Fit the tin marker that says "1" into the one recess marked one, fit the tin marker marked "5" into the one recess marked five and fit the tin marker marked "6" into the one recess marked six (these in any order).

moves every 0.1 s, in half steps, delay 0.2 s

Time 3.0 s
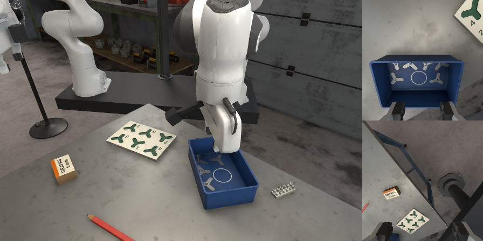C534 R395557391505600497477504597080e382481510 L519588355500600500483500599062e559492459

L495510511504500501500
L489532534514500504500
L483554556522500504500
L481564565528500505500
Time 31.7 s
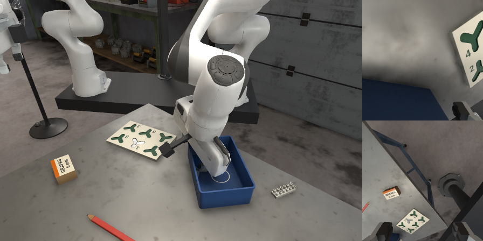C534 R395557391505600497477504597080e382481510 L508611369484595526451469581080e558499449

hold
L497504503
L497502503
L497496503
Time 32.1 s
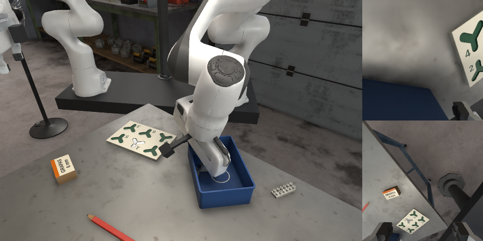C534 R395557391505600497477504597080e382481510 L508611369484595527451469581080e558499449

L499484502501502502500
L503460497498506501500
L507440489492514498460
L516440477485528496460
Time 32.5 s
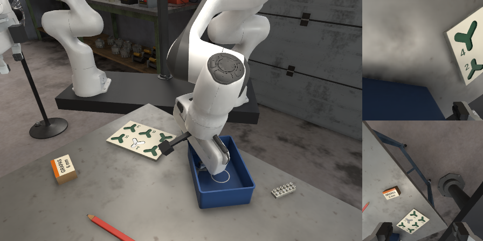C534 R395557391505600497477504597080e383481510 L508607370484595527453468582080e558498451

L526458465479540493460
L531490461477546492460
L526516465480544491478
L516520479487526493500
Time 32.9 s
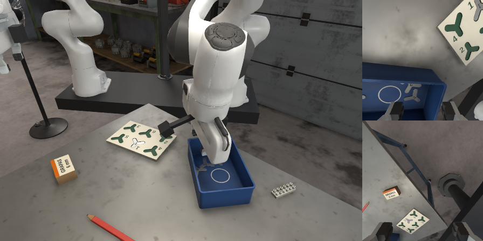C534 R395557391505600497477504597080e383481510 L513598363494599516477483596040e557495454

hold
L500500500498500499500
hold
hold
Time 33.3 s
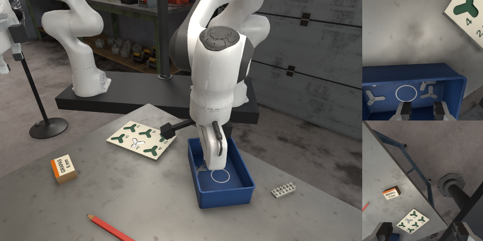C534 R395557391505600497477504597080e382481510 L515601360499599511488489599028e557496453

hold
L506520510500490500500
L511536520502482499500
L513542520504482499500
R500500500 L511538515502484501500e510506492
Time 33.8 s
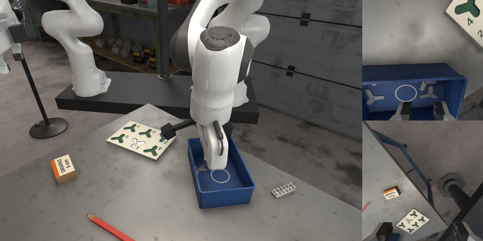C534 R395557391505600497477504597080e382481510 L516603362498599511483489598028e558496453

L507532512500488500500
L504526507500494500500
L499520502
L502518501
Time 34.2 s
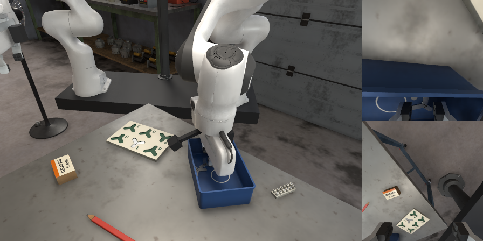C534 R395557391505600497477504597080e382481510 L518611365498599512473488595028e559497452

L500516500
L498514501
L500514500498500499500
L500518500
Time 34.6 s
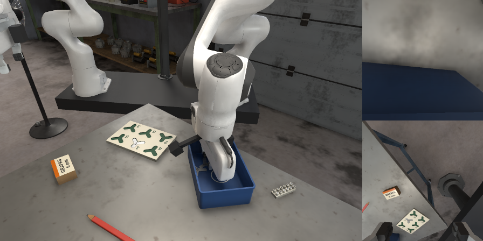C534 R395557391505600497477504597080e383481510 L518615365497599512472488595028e559498450

hold
hold
L499520502
L499520502500504500500
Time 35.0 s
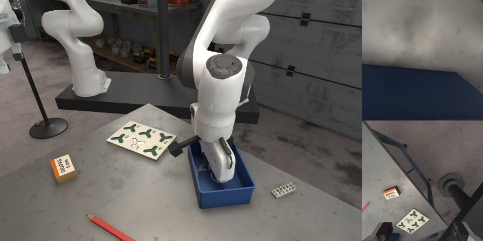C534 R395557391505600497477504597080e383481510 L518615365497599512473488595029e559498450

L498520501500508500500
L498520501499510498500
L498520501498510499500
L497520503500508500500
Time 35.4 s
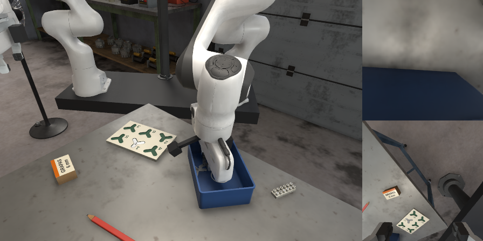C534 R395557391505600497477504597080e382481510 L518615365498599512477488597028e559499450

hold
hold
hold
L498520506500504500500
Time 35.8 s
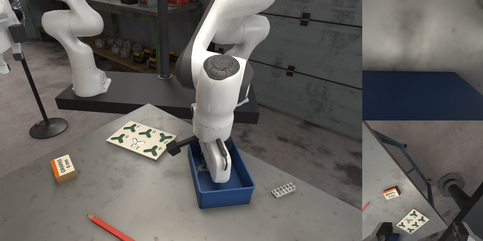C534 R395557391505600497477504597080e382481510 L518615364498599512480488597028e559499449

L498520506502504499500
L497520503500504500500
L497518503496504501500
L498518501492506500500
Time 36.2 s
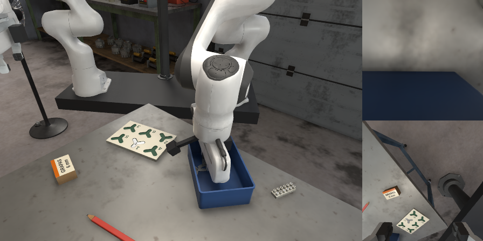C534 R395557391505600497477504597080e383481510 L518615364499599513481487597028e559499449

L498516501490506499500
L498516501488504499500
L498516499488504499489
hold
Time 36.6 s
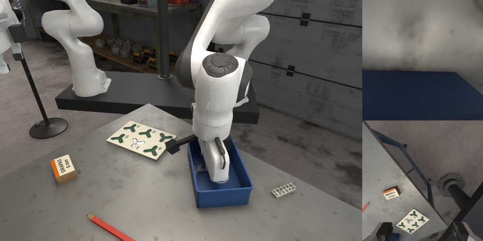C534 R395557391505600497477504597080e382481510 L517614364498600508483492598028e559498450

L499518504494504498480
L499518504
hold
hold
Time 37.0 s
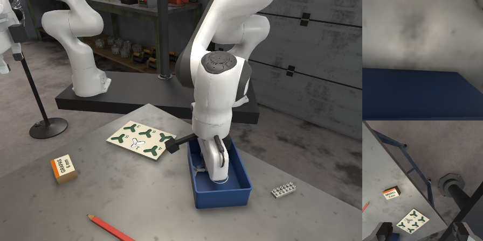C534 R395557391505600497477504597080e382481510 L517614364499600506484494599014e558498451

hold
L500520506500502500500
L500520508502502499500
L502520507502496499500
L506516508500490500500
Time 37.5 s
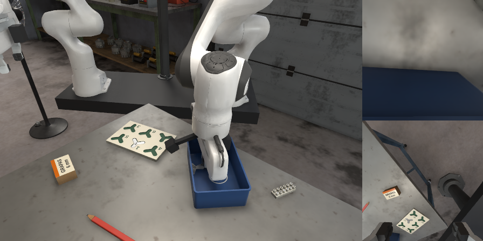C534 R395557391505600497477504597080e382481510 L517614364499600508484492598006e559498450

L507504506498490499500
L505490503498494499511
L499472498498504499500
L492458490498516499500
